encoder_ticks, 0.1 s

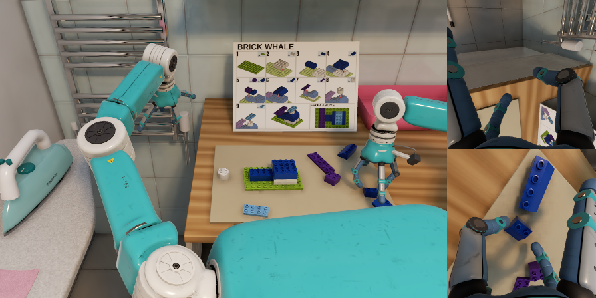R joints 85 69 -64 113 109 -96 -11, 400 -242 44, -18 4 -98, 25 97 0, 46, tips 0 -30 123, 90 0 114, 0 30 123, -97 0 108. L joints 99 48 -66 55 -97 87 62, 682 281 139, 36 0 -93, 77 56 30, 46, tips 0 30 123, 96 0 108, 0 -30 123, -96 0 109. Torso joints 299. Base. Camera -261 229 667, 81 -10 -58, -13 -99 -1
3020,2828,1316,3331,3292,958,1922,46,0,-30,123,90,0,114,0,30,123,-97,0,108,3179,2592,1292,2668,948,3032,2754,46,0,30,123,96,0,108,0,-30,123,-96,0,109,299,0,0,2048

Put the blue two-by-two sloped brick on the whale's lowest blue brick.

3002,2824,1310,3338,3273,974,1923,35,0,-25,123,96,0,109,0,24,123,-97,0,108,3179,2593,1292,2669,948,3032,2754,46,0,30,123,95,0,109,0,-30,123,-96,0,108,299,0,0,2048
